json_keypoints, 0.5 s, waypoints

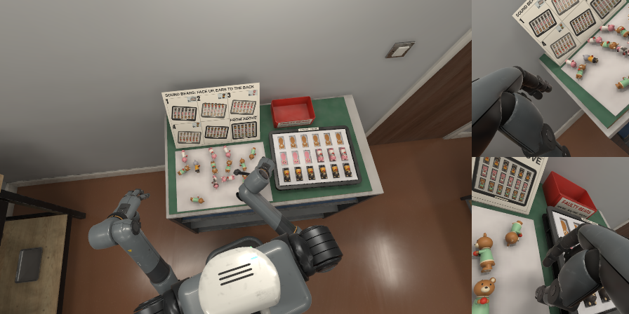R 420 -259 970, 0 0 -100, 62 -78 0, 17, tips 17 23 124, 26 69 125, 6 44 75, -13 40 67. L 419 249 1111, 0 -1 -100, -89 45 0, 96, tips 17 13 122, 29 -106 123, 6 -107 125, -18 -107 121. Base. Camera 129 -19 2093, 33 -13 -93, -39 -92 -1
{"right": {"points": [419.6, -258.6, 1089.7, 408.5, -244.3, 969.7, 431.2, -273.0, 969.7], "thumb": [16.9, 23.3, 123.8], "index": [25.5, 69.1, 125.0], "middle": [5.6, 43.7, 75.2], "ring": [-13.1, 40.2, 67.0]}, "left": {"points": [419.6, 249.7, 1231.2, 367.5, 274.9, 1111.1, 471.3, 223.1, 1111.2], "thumb": [16.9, 12.7, 121.9], "index": [29.1, -106.0, 123.5], "middle": [5.6, -106.9, 124.6], "ring": [-18.0, -107.0, 121.0]}, "base": [0.0, 0.0, 0.000]}

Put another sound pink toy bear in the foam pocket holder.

{"right": {"points": [438.7, -144.4, 1083.2, 422.9, -134.9, 963.2, 455.6, -152.0, 963.2], "thumb": [16.2, 23.7, 123.9], "index": [25.4, 69.1, 125.3], "middle": [5.6, 43.7, 75.3], "ring": [-13.1, 40.2, 67.1]}, "left": {"points": [419.4, 249.8, 1231.3, 367.4, 274.9, 1111.2, 471.2, 223.1, 1111.4]}, "base": [0.0, -0.1, 0.000]}
